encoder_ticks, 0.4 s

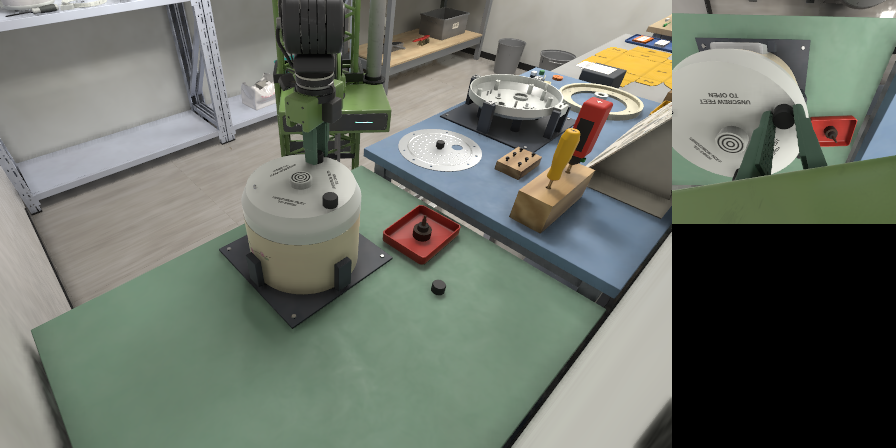R joints 1 23 120 0 37 125, 689 -15 177, -1 0 -100, -81 59 0, 24. Torso joints 568. Base. Camera 1347 -14 585, -75 4 -66, 5 100 0
2062,2314,3408,2043,2474,3472,24,568,0,0,2048

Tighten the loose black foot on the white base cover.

2062,2314,3408,2043,2474,3483,36,568,0,0,2048
